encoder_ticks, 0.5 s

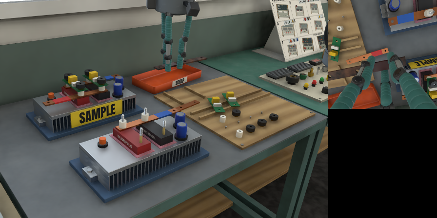R joints 43 38 40 79 -20 73 -42, 242 -530 182, 0 2 -100, 86 50 1, 30. Torso joints 803. Camera 829 139 494, -58 -68 -45, -78 63 6
2540,2479,2501,2944,1820,2883,1571,30,803

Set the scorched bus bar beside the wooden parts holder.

2675,2456,2609,2839,1819,2872,1465,25,803
